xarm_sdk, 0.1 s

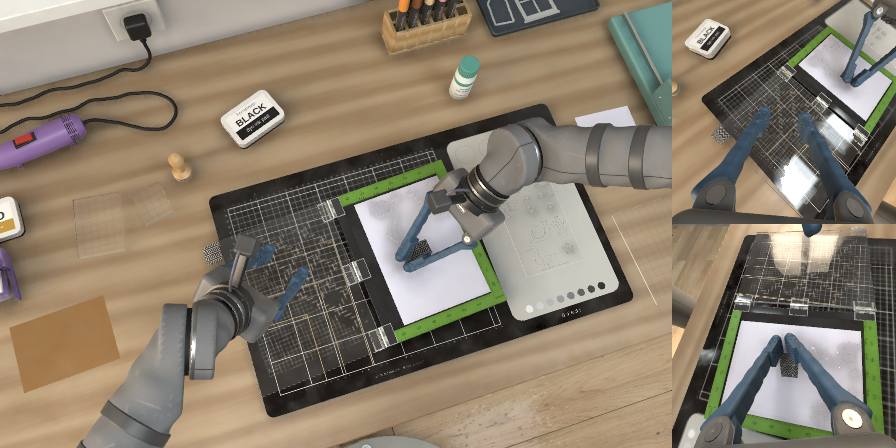R 458 -290 795, 1 64 -76, 100 -2 0, 4. L 556 -118 842, 20 -61 -77, -95 -31 0, 44. Camera 345 -25 1768, 22 -20 -95, -61 -79 3
right.set_servo_cartesian([458.2, -289.6, 794.5, -179.9, -40.1, 88.6])
right.set_gripper_position(27)
left.set_servo_cartesian([556.3, -118.2, 842.4, 179.8, -39.9, -71.7])
left.set_gripper_position(302)

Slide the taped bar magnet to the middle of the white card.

right.set_servo_cartesian([453.7, -289.8, 795.1, -179.9, -40.2, 99.9])
right.set_gripper_position(48)
